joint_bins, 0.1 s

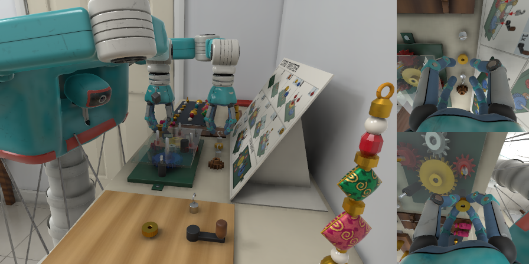R joints 106 16 -80 104 99 -80 -44, 297 68 64, 0 1 -100, -89 46 1, 20, tips 0 -17 122, 17 0 122, 0 16 122, -16 0 122. L joints 90 42 -73 96 -87 90 127, 469 108 67, 0 0 -100, 59 81 0, 40, tips 0 26 123, 27 0 124, 0 -27 124, -27 0 124. Torso joints 330. Base. Camera 595 -604 314, -24 91 -34, 96 27 3

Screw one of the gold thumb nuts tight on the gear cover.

129 129 126 129 128 130 175 10 128 128 128 128 128 128 128 128 128 128 128 128 128 128 128 128 128 128 128 80 128 128 128 128 128 128 128 128 128 128 128 128 128 128 128 128
